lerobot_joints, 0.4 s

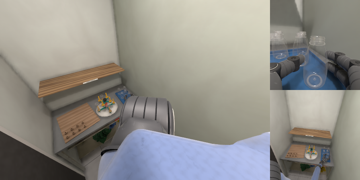R joints -7 16 47 70 22 3 110, 394 -1072 842, 33 -94 -6, -95 -33 -1, 48, tips 0 -36 177, 15 33 178, -15 38 178. Torso joints 931. Base. Head -77 38. Camera 72 -93 1760, 18 -76 -62, -97 -23 0
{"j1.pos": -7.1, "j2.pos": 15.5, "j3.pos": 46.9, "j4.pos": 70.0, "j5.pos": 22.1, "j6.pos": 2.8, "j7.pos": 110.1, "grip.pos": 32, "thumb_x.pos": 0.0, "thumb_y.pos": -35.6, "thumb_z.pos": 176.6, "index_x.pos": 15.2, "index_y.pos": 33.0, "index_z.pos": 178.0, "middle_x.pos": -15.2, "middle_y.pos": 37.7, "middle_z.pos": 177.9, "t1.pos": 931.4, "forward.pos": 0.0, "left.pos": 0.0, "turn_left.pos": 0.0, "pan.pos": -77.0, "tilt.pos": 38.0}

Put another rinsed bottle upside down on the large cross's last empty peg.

{"j1.pos": -9.1, "j2.pos": 16.0, "j3.pos": 45.7, "j4.pos": 73.0, "j5.pos": 22.1, "j6.pos": 0.8, "j7.pos": 108.7, "grip.pos": 21, "thumb_x.pos": 0.0, "thumb_y.pos": -26.6, "thumb_z.pos": 174.8, "index_x.pos": 15.2, "index_y.pos": 26.1, "index_z.pos": 176.5, "middle_x.pos": -15.2, "middle_y.pos": 29.7, "middle_z.pos": 176.9, "t1.pos": 932.0, "forward.pos": -0.1, "left.pos": 0.0, "turn_left.pos": 0.0, "pan.pos": -76.9, "tilt.pos": 38.0}
